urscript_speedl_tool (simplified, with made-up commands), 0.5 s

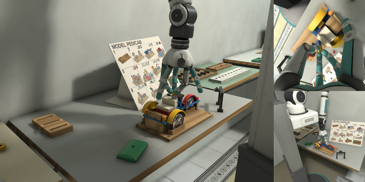R 132 261 790, -6 100 -2, -52 -2 86, 10, tips 0 -13 146, 90 -30 144, 8 11 146, -8 11 146, -94 -31 143. Base. Camera 388, 0 31 95, 100 0 0

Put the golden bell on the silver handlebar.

speedl(in_tool([0.000, 0.000, 0.000, 0.00, 0.00, 0.00]), a=5)
rq_move(229)
set_thumb([0.000, -0.017, 0.005])
set_index([0.003, 0.000, -0.003])
set_middle([0.009, 0.014, 0.004])
set_ring([-0.009, 0.015, 0.005])
set_little([0.000, 0.000, 0.000])
set_base([0.000, 0.000, 0.000])
